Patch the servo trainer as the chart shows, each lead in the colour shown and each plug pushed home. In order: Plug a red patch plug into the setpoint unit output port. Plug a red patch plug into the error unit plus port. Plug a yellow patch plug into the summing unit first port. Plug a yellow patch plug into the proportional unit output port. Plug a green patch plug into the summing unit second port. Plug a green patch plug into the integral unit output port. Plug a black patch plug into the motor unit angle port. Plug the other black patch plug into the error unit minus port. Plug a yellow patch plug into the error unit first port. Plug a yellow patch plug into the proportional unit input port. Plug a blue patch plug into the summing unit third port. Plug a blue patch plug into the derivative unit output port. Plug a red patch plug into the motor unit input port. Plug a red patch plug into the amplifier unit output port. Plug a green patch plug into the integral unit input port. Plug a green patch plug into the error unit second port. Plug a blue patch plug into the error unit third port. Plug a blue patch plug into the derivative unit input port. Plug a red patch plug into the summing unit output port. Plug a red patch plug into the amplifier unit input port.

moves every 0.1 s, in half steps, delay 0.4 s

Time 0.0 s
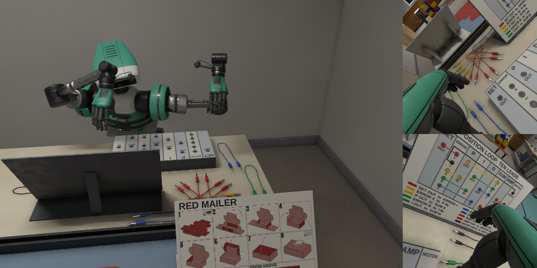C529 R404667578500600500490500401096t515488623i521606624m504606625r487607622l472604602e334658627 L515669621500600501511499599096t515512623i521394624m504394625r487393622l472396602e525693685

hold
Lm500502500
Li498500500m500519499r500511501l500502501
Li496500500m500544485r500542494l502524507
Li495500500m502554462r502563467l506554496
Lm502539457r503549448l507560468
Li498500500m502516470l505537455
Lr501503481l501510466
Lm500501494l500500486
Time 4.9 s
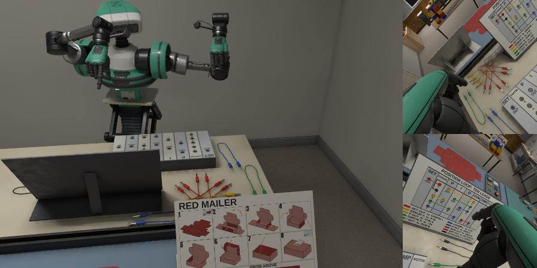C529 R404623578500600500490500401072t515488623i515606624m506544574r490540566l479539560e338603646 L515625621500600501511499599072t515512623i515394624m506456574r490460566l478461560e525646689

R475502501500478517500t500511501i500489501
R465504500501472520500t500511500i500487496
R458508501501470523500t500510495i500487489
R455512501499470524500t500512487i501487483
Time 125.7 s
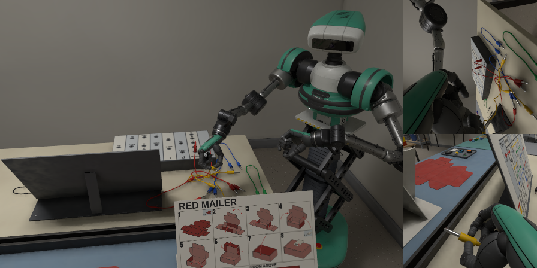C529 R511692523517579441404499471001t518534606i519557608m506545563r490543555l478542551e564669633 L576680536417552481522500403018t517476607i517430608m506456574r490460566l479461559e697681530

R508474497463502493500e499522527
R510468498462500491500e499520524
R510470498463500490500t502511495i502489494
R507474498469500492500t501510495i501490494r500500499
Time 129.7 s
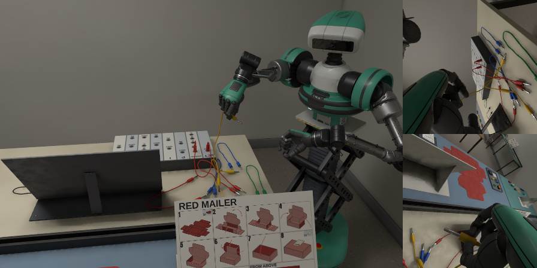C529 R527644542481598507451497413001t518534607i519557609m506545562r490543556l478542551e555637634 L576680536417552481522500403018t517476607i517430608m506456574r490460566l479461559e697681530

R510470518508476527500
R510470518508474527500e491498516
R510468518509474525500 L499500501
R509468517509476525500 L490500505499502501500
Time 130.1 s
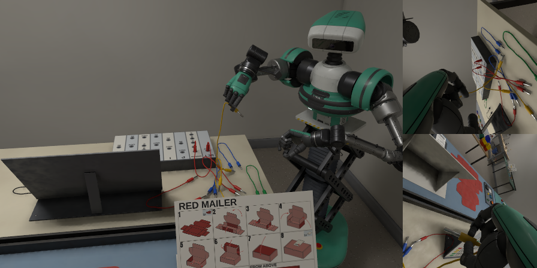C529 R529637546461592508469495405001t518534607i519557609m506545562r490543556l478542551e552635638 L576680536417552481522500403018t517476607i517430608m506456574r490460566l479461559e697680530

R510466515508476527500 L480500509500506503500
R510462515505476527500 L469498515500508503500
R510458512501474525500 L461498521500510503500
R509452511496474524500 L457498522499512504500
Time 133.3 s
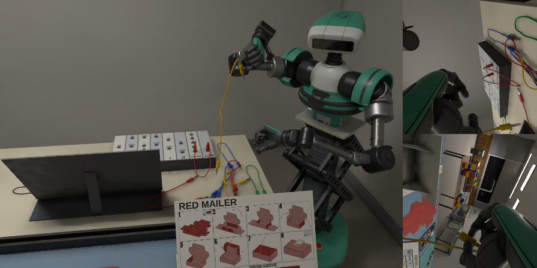C529 R534601553418544464540500408001t519534607i518557609m506545563r490543556l478542551e545629655 L552680548410544499501500400018t517476607i517430608m506456574r490460566l479461559e670685533

hold
hold
hold
hold
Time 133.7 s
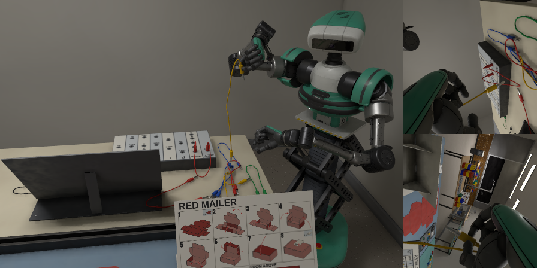C529 R534601553418544464540500408001t519534607i518557609m506545563r490543556l478542551e545629655 L552680548410544499501500400018t517476607i517430608m506456574r490460566l479461559e670685533

hold
hold
hold
hold
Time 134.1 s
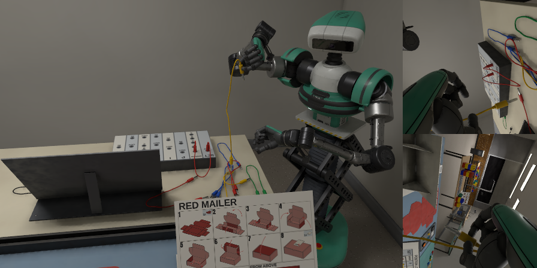C529 R534601553418544464540500408001t519534607i518557609m506545563r490543556l478542551e545629655 L552680548410544499501500400018t517476607i517430608m506456574r490460566l479461559e670685533

hold
hold
hold
Rt501519488i504482488
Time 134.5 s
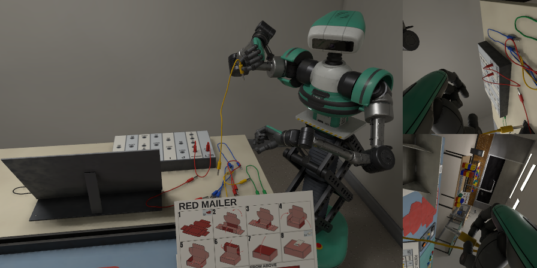C529 R534601553418544464540500408001t519534607i518557609m506545563r490543556l478542551e545629655 L552680548410544499501500400018t517476607i517430608m506456574r490460566l479461559e670685533

hold
hold
hold
hold
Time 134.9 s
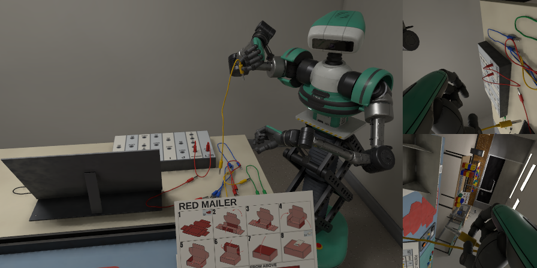C529 R534601553418544464540500408001t519534607i518557609m506545563r490543556l478542551e545629655 L552680548410544499501500400018t517476607i517430608m506456574r490460566l479461559e670685533

hold
hold
hold
hold
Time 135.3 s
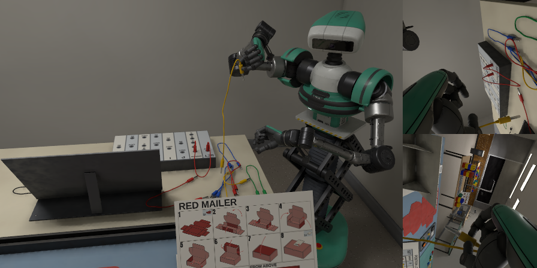C529 R534601553418544464540500408001t519535607i518557609m506545563r490543556l478542551e545629655 L552680548410544499501500400018t517476607i517430608m506456574r490460566l479461559e670685533

hold
hold
hold
hold
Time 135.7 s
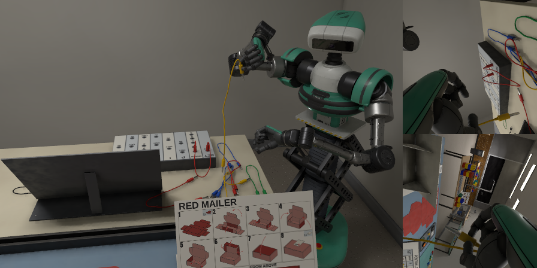C529 R534601553418544464540500408001t519535607i518557609m506545563r490543556l478542551e545629655 L552680548410544499501500400018t517476607i517430608m506456574r490460566l479461559e670685533

hold
hold
hold
hold
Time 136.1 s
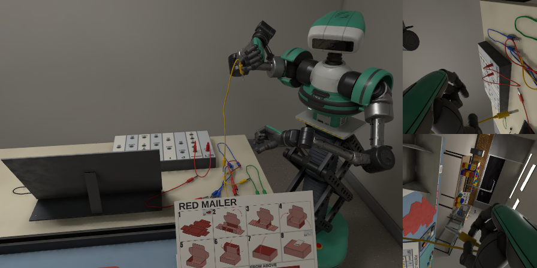C529 R534601553418544464540500408001t519535607i518557609m506545563r490543556l478542551e545629655 L552680548410544499501500400018t517476607i517430608m506456574r490460566l479461559e670685533

hold
hold
hold
hold
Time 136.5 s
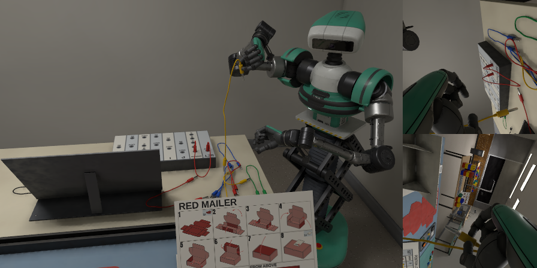C529 R534601553418544464540500408001t519535607i518557609m506545563r490543556l478542551e545629655 L552680548410544499501500400018t517476607i517430608m506456574r490460566l479461559e670685533

hold
hold
hold
hold
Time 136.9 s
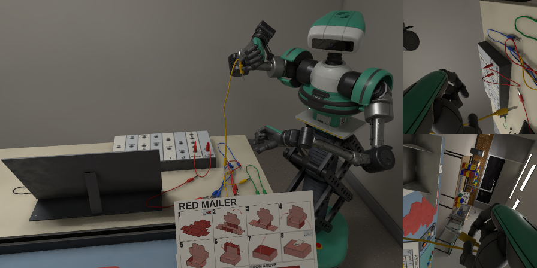C529 R534601553418544464540500408001t519535607i518557609m506545563r490543556l478542551e545629655 L552680548410544499501500400018t517476607i517430608m506456574r490460566l479461559e670685533

hold
Rt500518488
hold
hold
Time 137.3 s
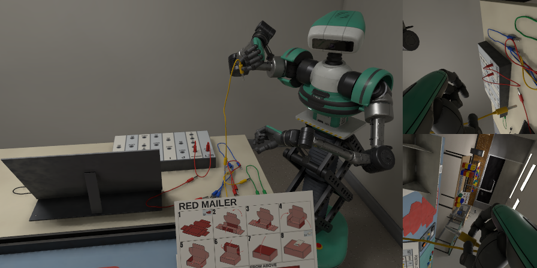C529 R534601553418544464540500408001t519535607i518557609m506545563r490543556l478542551e545629655 L552680548410544499501500400018t517476607i517430608m506456574r490460566l479461559e670685533

hold
hold
hold
hold
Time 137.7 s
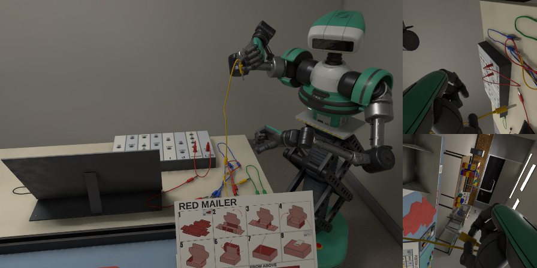C529 R534601553418544464540500408001t518535607i518557609m506545563r490543556l478542551e545629655 L552680548410544499501500400018t517476607i517430608m506456574r490460566l479461559e670685533

L500500500
L493502502500494500500t499506500i499494500
L485504505500486500500
L476506508500476500500
L471508508499470501500t500502500
L468508511499466501500
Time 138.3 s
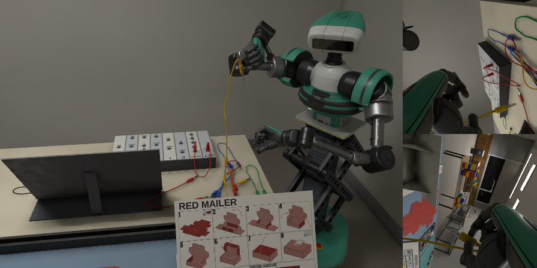C529 R534601553418544464540500408001t518535607i518557609m506545563r490543556l478542551e545629655 L552680548410544499501500400018t517476607i517430608m506456574r490460566l479461559e670685533

L466508512499466501500
L466508512499466501500
L465510511499466501500
L465510511497466503500
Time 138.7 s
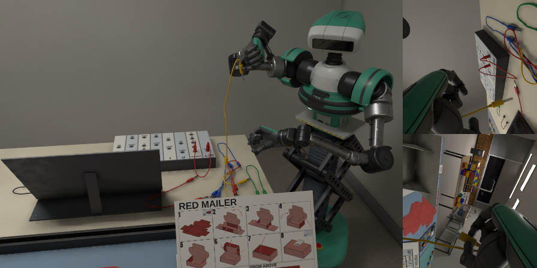C529 R534601553418544464540500408001t518535607i518557609m506545563r490543556l478542551e545629655 L547682549411544485516499401027t516482607i516424608m506456574r490460566l479461559e670686534

L465510511497468503500
L472508509499474501500
L482504508499480501500
L492502503
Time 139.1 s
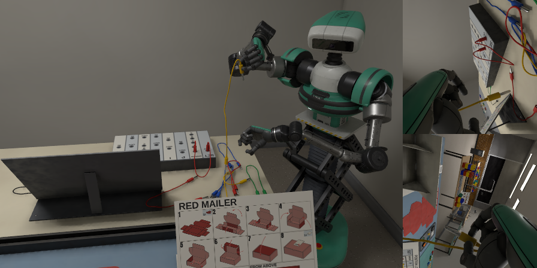C529 R534601553418544464540500408001t518535607i518557609m506545563r490543556l478542551e545629655 L540684550417543464540499408027t516482607i516424608m506456574r490460566l479461559e665689538

L499502501500496500500
L500500500
hold
hold
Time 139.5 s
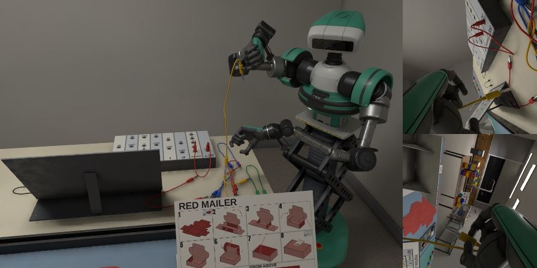C529 R534601553418544464540500408001t518535607i518557609m506545563r490543556l478542551e545629655 L534685551425541448556498417027t516482607i516424608m506456574r490460566l479461559e659693546

hold
L496508499t500499500i500501500
L490518499t500494499i501506498m500500499r500500499l500500499
L483528500t500497500i500503500m500501500r501500500l501500500
L479534499501500501500t500496499i500504499m500500499r500500499
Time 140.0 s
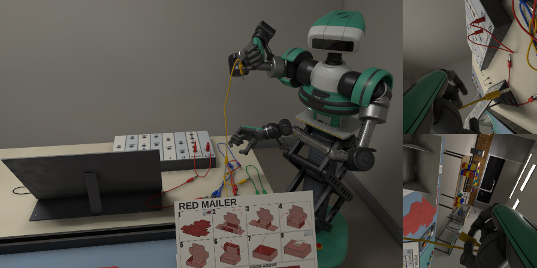C529 R534601553418544464540500408001t518535607i518557609m506545563r490543556l478542551e545629655 L534685551426541447558498418027t516482607i516424608m506456574r490460566l479461559e659694547

L476538499t501491498i501508498m500500497r500500497l500499498
L476538499t500502500i500501500m500500501r500500501l500500501
L482530499t500503501i499497501m500500502l500500501
L487520499m500500502r500500502
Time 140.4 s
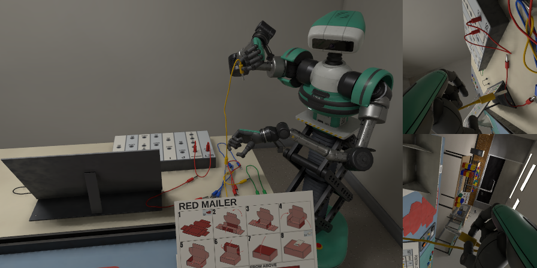C529 R534601553418544464540500408001t518535607i518557609m506545563r490543556l478542551e545629655 L531690551426541447558498418021t516479606i517428607m506457574r490460566l479461559e658694547

L494510500
L497502500501500501500i500499500
L500500500
hold
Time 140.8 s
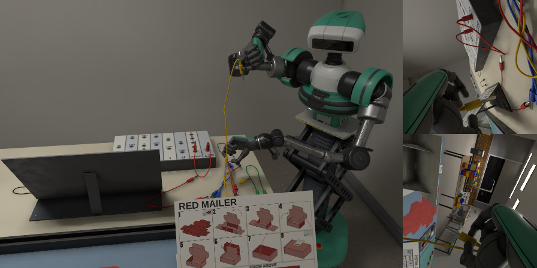C529 R534601553418544464540500408001t518535607i518557609m506545563r490543556l478542551e545629655 L527697550426542447558499418020t516478606i517429607m506456574r490460566l479461560e656694549

Rt500517489i504483488 Lt500497500i500503500
Rt499516490i503484489 L499496499t501495500i501505500
Rt499515491i503485490 L497494494
Rt499514492i503485491 L497492494i501505500
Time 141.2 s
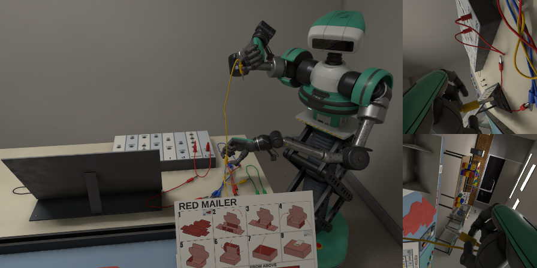C529 R534601553418544464540500408001t518535607i518557609m506545563r490543556l478542551e545629655 L526698550426541447558500418021t516479607i517428608m506456574r490460566l479461560e656694550

Ri502486491 L497494497t500498500i500505500
Rt500513493 L499498499i500505500
Rt501513493 Lt500497500i500505500
Lt500497500i500505500
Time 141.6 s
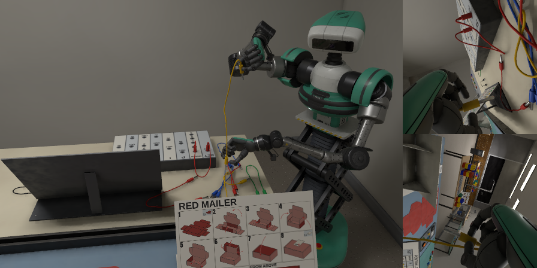C529 R534601553418544464540500408001t517535606i519557609m506545563r490543556l478542551e545629655 L526697550426541447558500418015t517474607i518432607m506456574r490460566l479461560e655694549

Lt500496500i500505500
Rt501512493i503487491 Lt500496500i500505500
Lt500496500i500505500
Lt500499500i500501500
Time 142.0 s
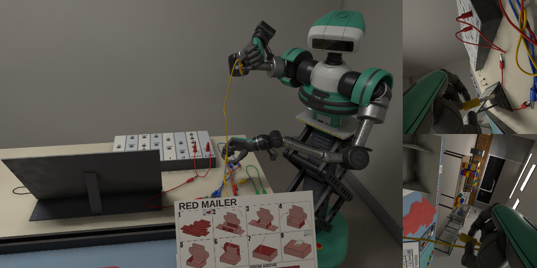C529 R534601553418544464540500408001t516535607i518557609m506545563r490543556l478542551e545629655 L525697549426541447558500418009t517471607i518439608m506457574r490460566l479461560e655694549

Lt501497497i501504497m500500499r500500499l500500499
Lt502493495i502508494m500500497r500500497l500500497
R500502503 Lt501490494i502510493l501500497
R493514513500496500500 Li502510494m500500497r500500497
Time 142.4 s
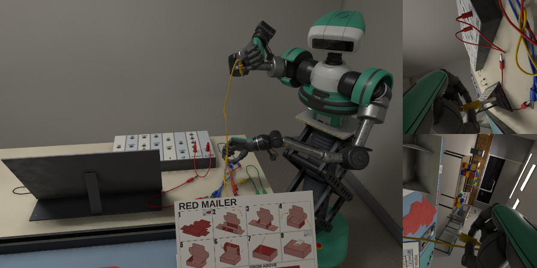C529 R534601553418544464540500408001t516534606i518557609m506545563r490543556l478542551e545629655 L525697549426541447558500418003t517468607i518443609m506457574r490460566l479461560e655694549

R484530526500492500500 L503498500t500491496i502511495m500500497r500500497l501499498
R474552542500490500500 L514496491t500495498i501508497m500500497l500500498
R470570549500488500500 L529494481t500496498i501506497m500500497r500500497l500500498
R473582546500486500500e491556585 L547490468m500500497r500500497l500500498
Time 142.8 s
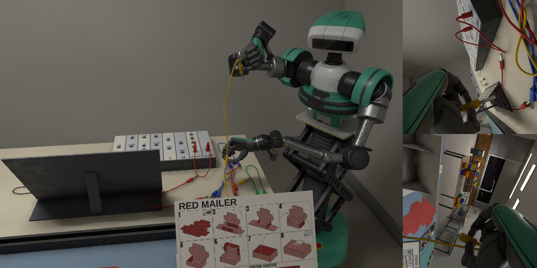C529 R534602553418544464541500409001t516534606i518557609m506545563r490543556l478542551e545629655 L525697549426541447558500418002t518466606i518443608m506456572r490460563l479461557e655694549

R477588539501486499500 L561484459500502500500i501506496m500500497l500499498
R482590530501486499500 L565480451i501507496m500500497r500499498l500499498e560490463
R487592523500486500500 L564474447t500494497i502508495m500500497l500499498e558484464
R491596516499486499500 L561470450501502499500t500493496i502509494m500499498r499499498e556480464
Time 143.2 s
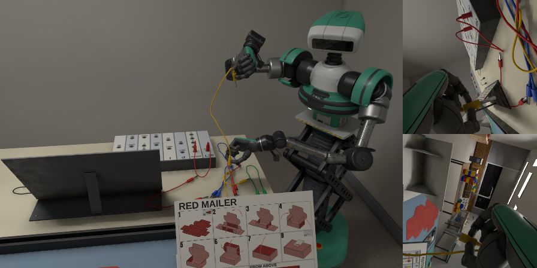C529 R528614562421543457548500412001t516534606i518557609m506545563r490543556l478542551e542639666 L530696547426541447558500418002t518466607i518443609m507456568r491460560l479460554e658694547

R493598513499488499500 L558464453t500492496i502510494l500499499
R496598507501488499500 L555456456500502497500t501491495i502511493m500499499r499499499
R500598503501488499500 L550446462500502497500t501489494i503512492r500498499
R503598497500490500500t502512494i503487492 L539434471501502499500
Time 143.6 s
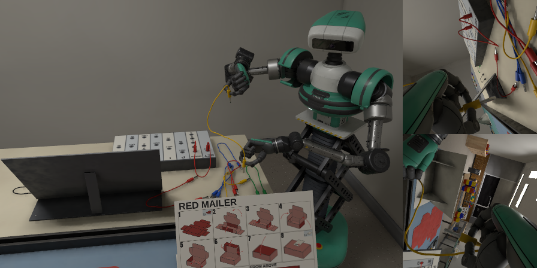C529 R525634567426543449557500418001t516534606i518557609m506545563r490543556l478542551e543649682 L543692537425541448557500418002t518466607i519443608m507456564r491459558l479459552e670692540

R505594494500490500500 L526430484501502499500
R504578493500492500500 L513438495501502499500
R503556494500494500500 L503452503501502499500t500493497i502509495
R503530497 L499474504t500496498i502506496
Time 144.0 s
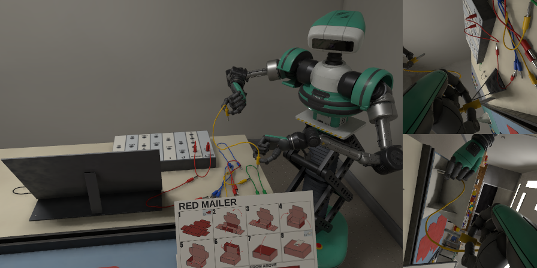C529 R525655568431544443564500423001t516534606i518557609m506545563r490543556l478542551e546658691 L554682528425543450556500417002t518466606i518443608m507455563r490458556l478458551e681686532

L499490501
Li501507496
hold
hold
